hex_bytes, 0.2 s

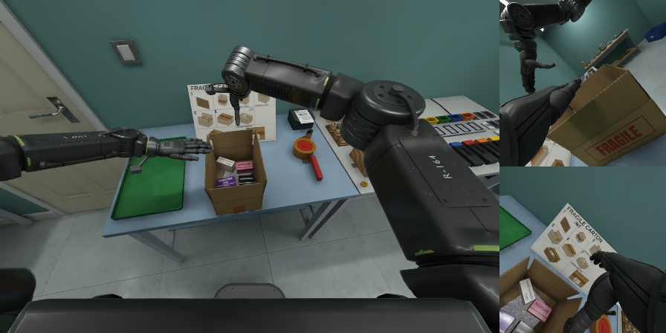R -44 360 506, 1 100 -5, -12 5 99, 81, tips 13 -31 89, 18 110 90, 3 111 91, -11 111 88, -26 105 70. L -202 475 386, 40 91 9, -89 41 -21, 25, tips 47 -87 63, 23 -121 81, 4 -129 85, -15 -122 82, -33 -103 72. Base. Head 0 52. Camera 1529, 0 79 61, 100 0 0

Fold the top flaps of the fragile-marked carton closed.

7FE8128098008008000008008008008008008008008008008008008008008008007F1800809800800800AF7800800800800800800800800800800800800800800800800800800800800
